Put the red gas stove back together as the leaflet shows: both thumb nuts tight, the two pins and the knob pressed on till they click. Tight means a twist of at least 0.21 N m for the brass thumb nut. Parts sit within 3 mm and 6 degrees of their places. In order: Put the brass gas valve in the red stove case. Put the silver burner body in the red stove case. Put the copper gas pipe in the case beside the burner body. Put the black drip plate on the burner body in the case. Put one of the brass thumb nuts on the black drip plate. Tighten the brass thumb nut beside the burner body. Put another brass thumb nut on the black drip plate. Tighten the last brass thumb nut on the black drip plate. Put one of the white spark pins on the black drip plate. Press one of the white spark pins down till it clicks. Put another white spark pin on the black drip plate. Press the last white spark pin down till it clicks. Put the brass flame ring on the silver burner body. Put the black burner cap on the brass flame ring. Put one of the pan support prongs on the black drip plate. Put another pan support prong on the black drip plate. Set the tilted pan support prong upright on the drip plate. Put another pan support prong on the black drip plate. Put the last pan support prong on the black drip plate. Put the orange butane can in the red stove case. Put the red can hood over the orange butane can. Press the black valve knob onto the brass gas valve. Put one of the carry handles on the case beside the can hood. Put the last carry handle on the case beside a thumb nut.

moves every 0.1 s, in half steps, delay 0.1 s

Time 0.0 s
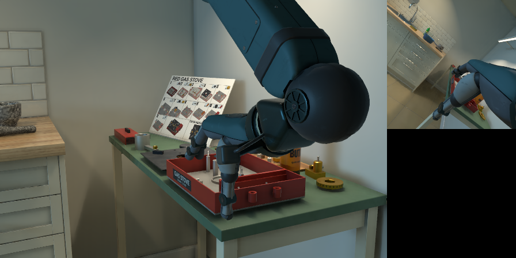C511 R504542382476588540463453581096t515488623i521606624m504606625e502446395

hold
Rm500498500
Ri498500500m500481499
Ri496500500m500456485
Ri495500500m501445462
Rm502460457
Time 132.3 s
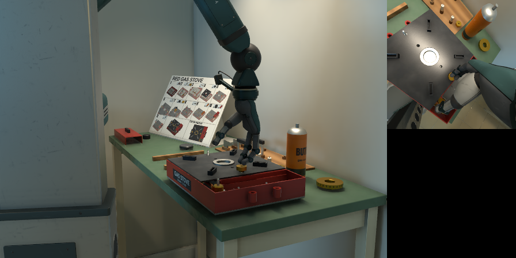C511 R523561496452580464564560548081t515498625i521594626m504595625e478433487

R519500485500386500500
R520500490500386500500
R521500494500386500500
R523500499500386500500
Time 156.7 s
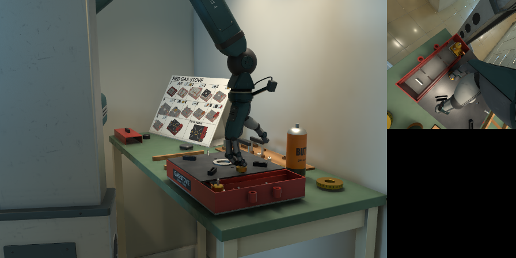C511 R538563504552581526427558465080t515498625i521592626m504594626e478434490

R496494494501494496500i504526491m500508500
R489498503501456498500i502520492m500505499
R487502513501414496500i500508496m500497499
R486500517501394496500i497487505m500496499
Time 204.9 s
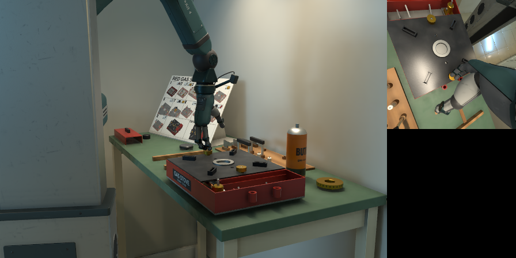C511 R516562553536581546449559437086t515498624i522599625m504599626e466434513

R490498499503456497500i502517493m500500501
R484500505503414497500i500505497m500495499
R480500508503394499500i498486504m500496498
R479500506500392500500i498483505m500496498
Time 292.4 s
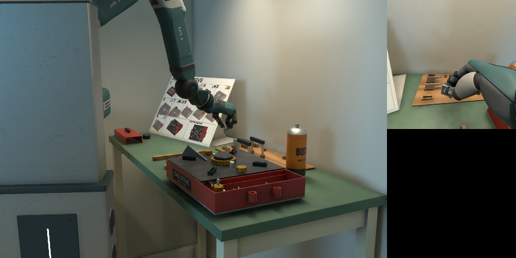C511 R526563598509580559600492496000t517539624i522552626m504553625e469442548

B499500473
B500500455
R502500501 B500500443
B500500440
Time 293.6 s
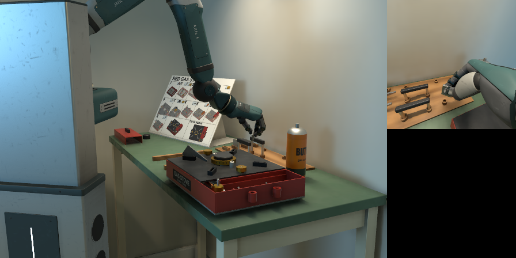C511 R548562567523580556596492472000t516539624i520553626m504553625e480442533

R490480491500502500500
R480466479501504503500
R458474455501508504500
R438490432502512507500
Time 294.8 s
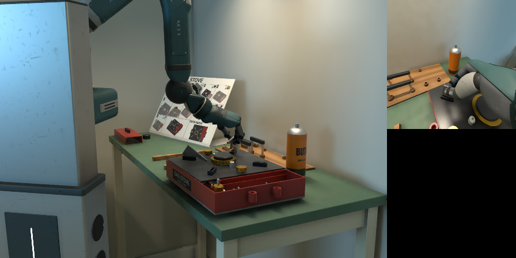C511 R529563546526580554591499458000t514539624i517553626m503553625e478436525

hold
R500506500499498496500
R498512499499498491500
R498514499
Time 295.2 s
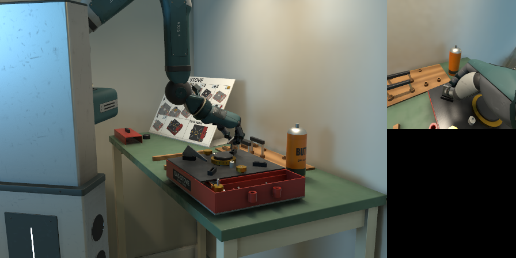C511 R529565546528580554591496459000t514539624i517553626m503553625e480438526

R497514501501500498500
R497510501
Rt500522491
hold
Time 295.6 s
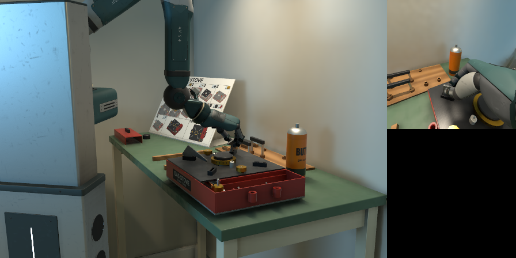C511 R529566547529579554591495459000t514539624i517553626m504553625e481440526

hold
R497498501500500500500
R497490501501500498500
R497494501501500492500
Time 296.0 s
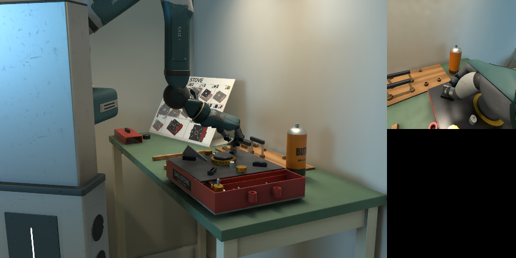C511 R529565547529579554591494459000t513539624i517553626m503553625e480439526

R497500501502500488500
R499510502502500492500
R500514500501500496500
R499512497
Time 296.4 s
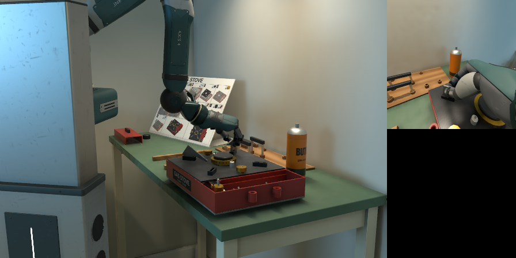C511 R529566547534576555591489459000t514539624i516553626m504553625e483443527

Rt499522491i503481492
R498508499
hold
hold
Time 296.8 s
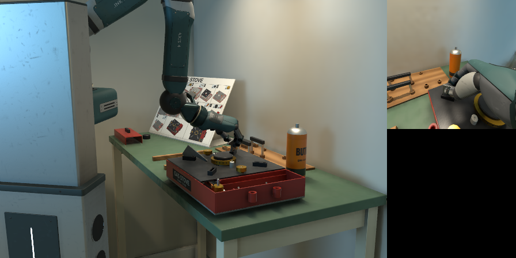C511 R529566547534576555591489459000t515539624i519554626m504553625e484443527

R500498500
R500490500500500500500
R497492501502500494500
R495498503504500489500i500483492
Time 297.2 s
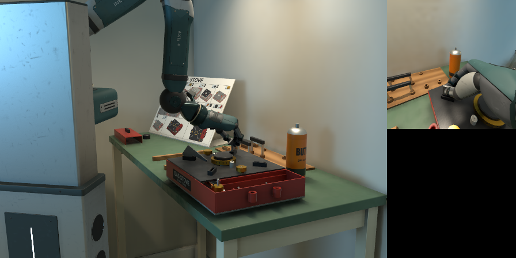C511 R529565547535575556591488459000t513539624i520552626m503554626e483443527

R495510503
R497516501
R500510500i500485493m501491495
hold
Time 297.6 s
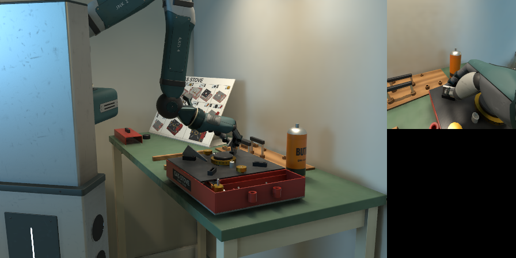C511 R528566547538573557590485459000t513538624i521552625m503554626e486446527

Ri497486494
R502502501t501524490i493490496m501492496
R503502499
R503508499t504524490i498486494
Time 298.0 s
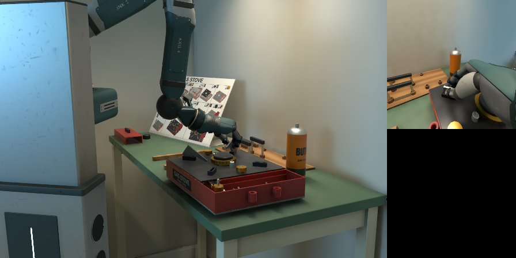C511 R528567547538573557590485459000t511538624i521552626m504553625e486447527

R503514499i498485493
R503512499
hold
Rt503523490i500483492m500493496
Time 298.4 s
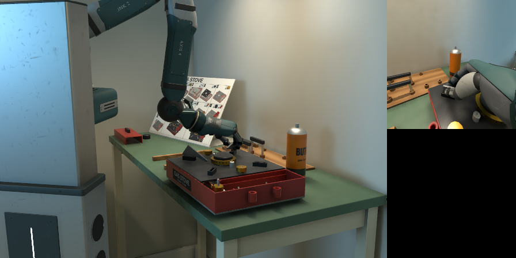C511 R529569547538573556590485459000t513539624i518553626m504553625e487448528

hold
Rt502518493i499487494m500495497
Rt500507498i494496498m500498499
Rt499500500i494502501m500502501
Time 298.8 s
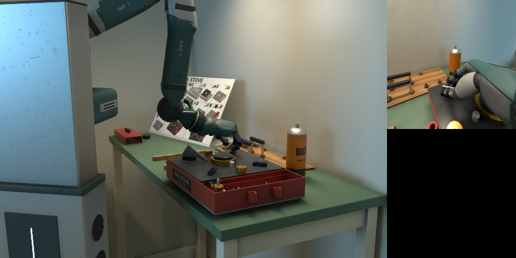C511 R529569547538573556590485459000t514538624i522552625m504553625e487449528

Rt499498499i498504500m500504500
Rt499496500i499506500m500506501
R499502502t500494500i500508499m500508501
Rt501496500i501507499
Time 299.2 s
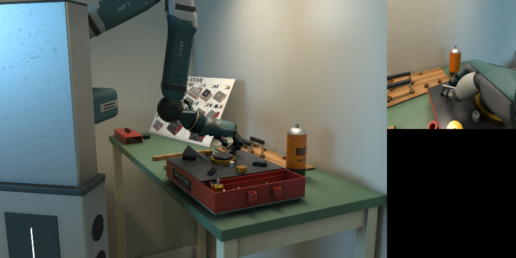C511 R529569547538573556590485459010t513533624i518557626m504559625e487449528

Rt502499500i502504499m500502500
hold
Rt501501500
R499498497498500499500
R496490492496500499500
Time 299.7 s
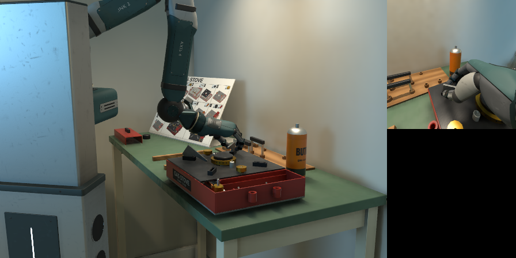C511 R529569547538574556590485459014t515532624i520561625m504561625e487449528

R494480486494500498500
R490470478494502498500
R488466473496504499500
R489472475498504499500
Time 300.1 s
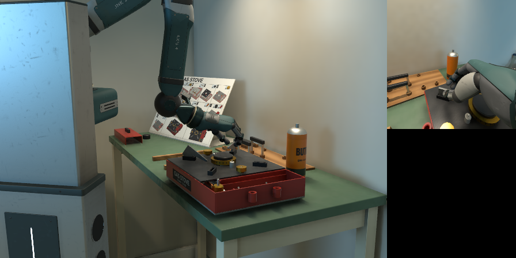C511 R527563542539575553589482459014t515532624i520561625m504561625e484443524

R493480483500504500500
R497490491
hold
hold
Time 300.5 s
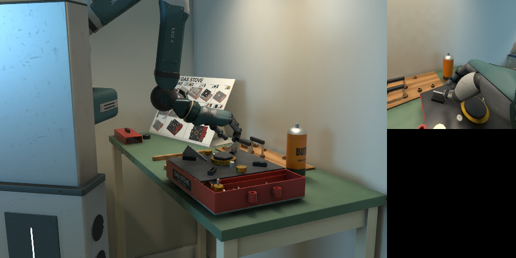C511 R526560540540575552588482457014t515532624i520561625m504561625e482440523

hold
R501480509499498502500i501500500
R505464525497492501500
R505472556496484501500
R506490586496476501500
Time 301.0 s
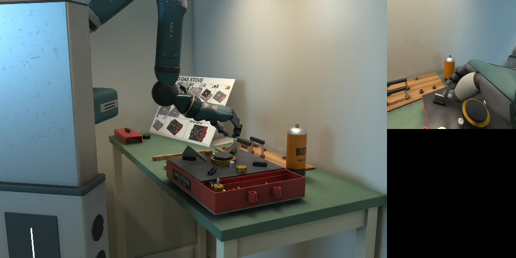C511 R526556543538576553590482461014t515532624i521561625m504561625e476435525

R501498601494472500500
R488498603492470499500
R463498595492470499500
R443498587494470500500
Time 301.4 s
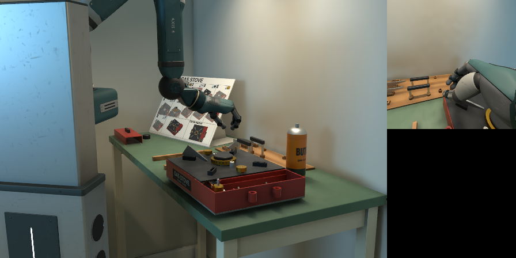C511 R524555564527579555596480482014t515532624i521561625m504561625e472434535

R429502576494472500500
R429508563494474500500
R449520542496482501500
R472530522498490499500
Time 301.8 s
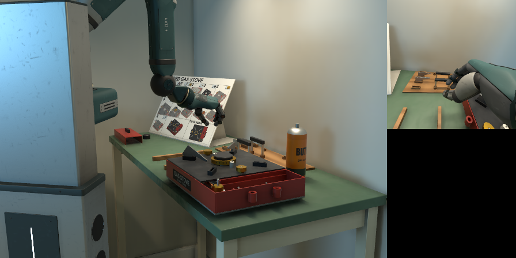C511 R512556577517582555598480500014t515532624i521561625m504561625e468433541

R488522511
hold
R497500503
hold
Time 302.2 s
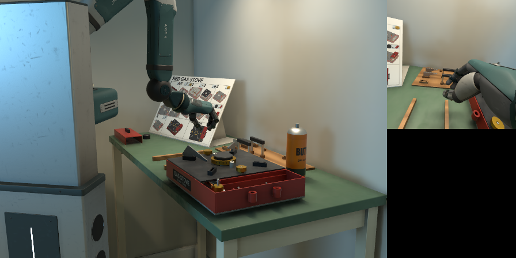C511 R508560580515582555598479505014t515532624i521561625m504561625e469437545

hold
B493500506
B482500517
B469499530
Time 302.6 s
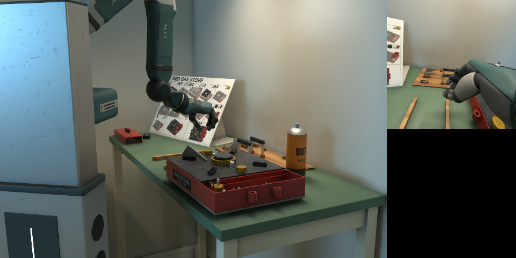C511 R506561580514582555598480506014t515532624i521561625m504561625e468437543

B458498541
R498500499500500500500 B449498549
B442497554
B438497559
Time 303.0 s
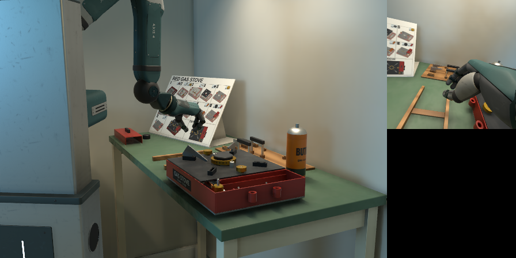C511 R492560572506582557596480519014t515532624i521561625m504561625e457437529

B437497560
B439497559
B443497556
B449497548
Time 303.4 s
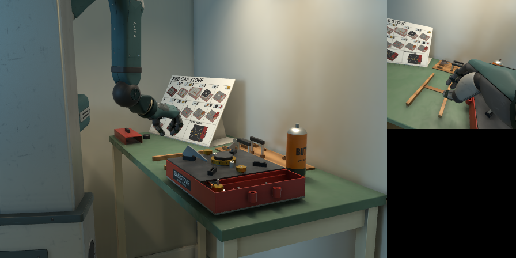C511 R473560558496582557591480536014t515532624i521561625m504561625e447437510

B459498539
B470499527
R501502504 B483499515
R501500503 B492500504
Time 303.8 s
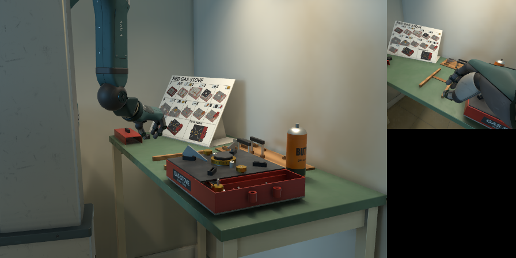C511 R464560547490582556587480545014t515532624i521561625m504561625e444437499

B492500492
B483500481
B471500471
R502498494 B460501460
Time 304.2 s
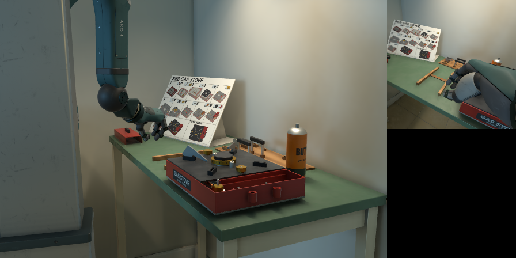C511 R467561543491582556588480543014t515532624i521561625m504561625e446437494

B452502450
R501500498 B445503444
B440503440
R501498496 B436503437
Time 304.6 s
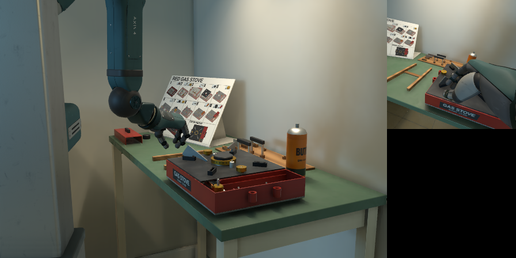C511 R488561509501582557594480528014t515532624i521561625m504561625e461437461

B434504434
B434504433
B436504436
B440504441
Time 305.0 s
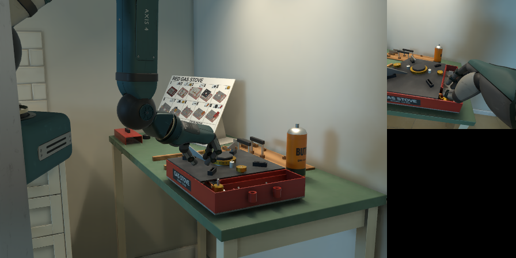C511 R505560470511582556597480512014t515532624i521561625m504561625e469437432

R499500502 B446503447
B454502456
B462502464
B472501473
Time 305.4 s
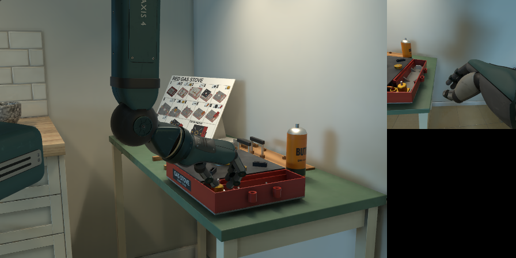C511 R513560428520582553598480494014t515532624i521561625m504561625e471437394

B483501485
R499502504 B495501493
B507501492
B519500483
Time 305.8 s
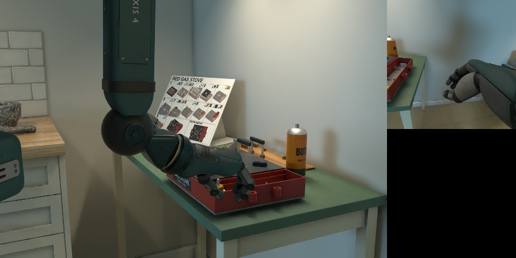C511 R514560418523582553597479490014t515532624i521561625m504561625e472437389

B531500470
R504500501 B542499459
B551498449
B558497443
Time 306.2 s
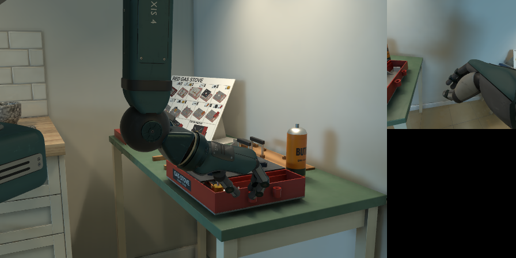C511 R526560421528582550596479481014t515532624i521561625m504561625e483437398

B562497441
B564497439
R501502498 B563497439
B559497442
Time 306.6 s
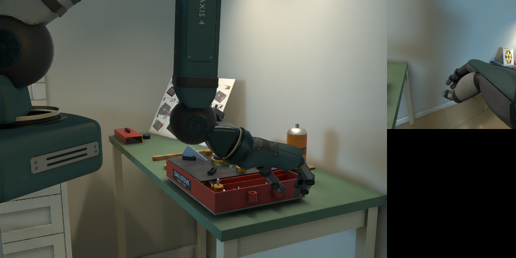C511 R549560424536582544591479464014t515532624i521561625m504561625e502437409

B554497447
B546498456
R498498499 B536498466
R498498499 B524499477
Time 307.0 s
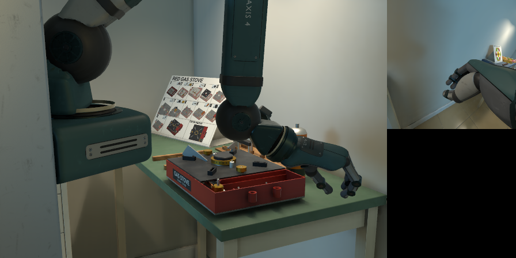C511 R567561423542582539585480452014t515532624i521561625m504561625e515437413

B512499490
R498498499
hold
hold
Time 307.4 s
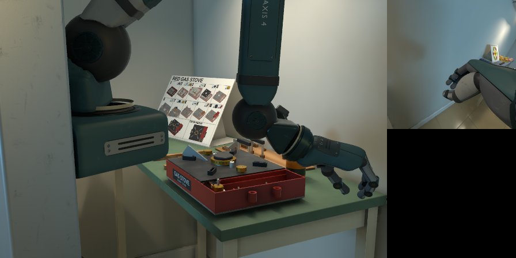C511 R572560422543582537583480448014t515532624i521561625m504561625e520437415

hold
R495500522497494501500 B500500500
R485498546496486501500
R480496567496480501500
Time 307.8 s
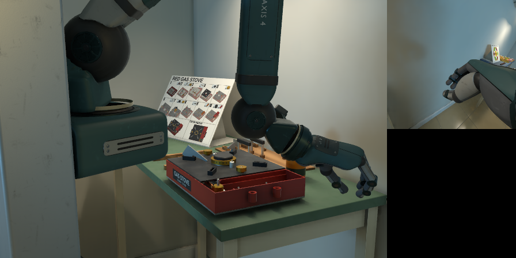C511 R571560425542583538585480452014t515532624i521561625m504561625e520436417

R476496581493474502500
R471498591493470502500
R464498598493468502500
R461496601493466502500
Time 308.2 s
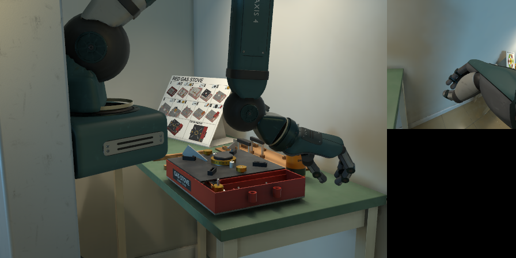C511 R565560443533585541593478470014t515532624i521561625m504561625e517434428

R459496600491466501500
R455496599491466501500
R454496598494466500500
R450496597494466500500
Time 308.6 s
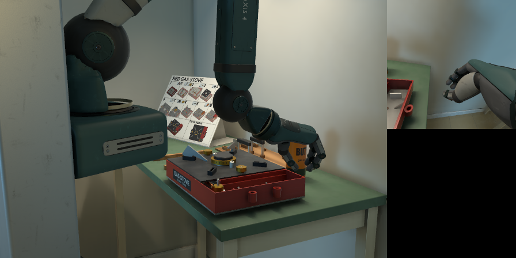C511 R555559463522588542597478496014t515532624i521561625m504561625e511432439

R446496596492466499500
R445496594492466499500
R441496592492466499500
R439496592494466498500
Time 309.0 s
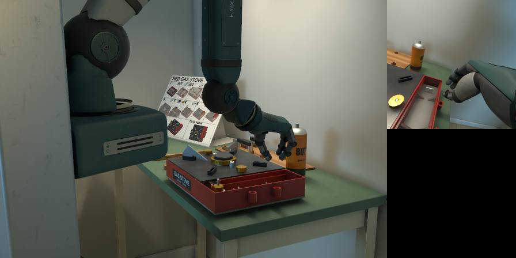C511 R545558480513590541596477519014t515532624i521561625m504561625e505431446

R435496590494466498500
R431496589492466498500
R430496587492466498500
R427498584494466498500
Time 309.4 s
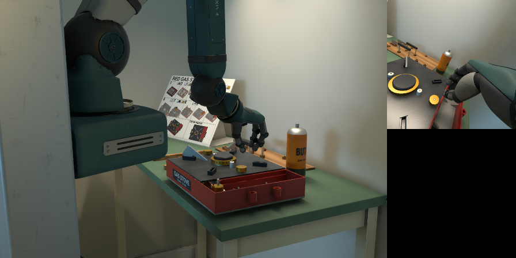C511 R530558501504593537586478547014t515532624i521561625m504561625e494429456

R426496581495466496500
R422496578495466496500
R421496575494468498500
R422496572494470498500
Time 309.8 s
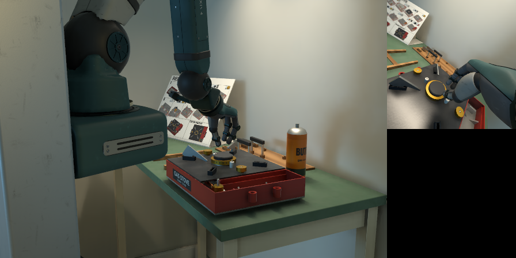C511 R514557517498595532571478567014t515532624i521561625m504561625e486429462

R429496565495472496500
R440498550497478497500
R455498536499484497500
R475498519
